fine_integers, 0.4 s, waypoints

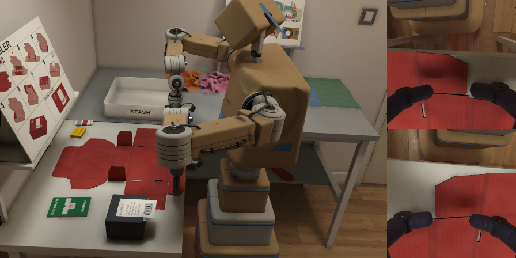R 288 -163 827, 1 18 -98, 0 98 18, 40, tips 0 -29 130, 0 28 130. L 277 166 827, 1 -18 -98, 0 98 -18, 40, tips 0 29 130, 0 -28 131. Base. Camera 297 1190 1680, -6 -85 -52, -100 3 6
28765,-16295,82728,-43,31222,2877,3974,0,-2875,12993,0,2759,13029,27702,16600,82667,-61,31227,-2855,3999,0,2869,12991,0,-2790,13051,0,0,0

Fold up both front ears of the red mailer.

28169,-15856,80187,-49,31331,2707,4001,0,-2957,13048,0,2780,13038,27131,16153,80178,-69,31278,-2728,4001,0,2906,13024,0,-2744,13061,3,-2,0
